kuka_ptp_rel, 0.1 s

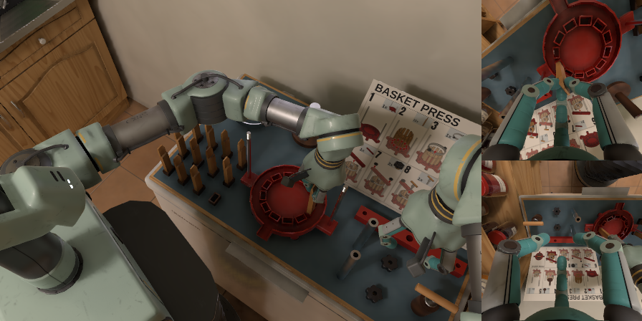R joints 121 46 -97 91 -117 132 102, 488 -286 363, 0 0 -100, 23 97 0, 44, tips 0 -30 146, 26 15 146, -26 15 147. L joints 89 -1 -79 72 -140 127 133, 519 -64 184, -1 4 -100, -27 96 4, 4, tips 0 13 148, 7 -5 147, -7 -5 147. Torso joints 408. Base. Camera 141 -289 990, 31 42 -85, 78 -63 -3

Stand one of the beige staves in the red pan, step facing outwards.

L: PTP_REL {A1 -0.47, A2 0.18, A3 0.37, A4 0.39, A5 -0.22, A6 -0.54, A7 0.44}
L: GRIP(0.0)
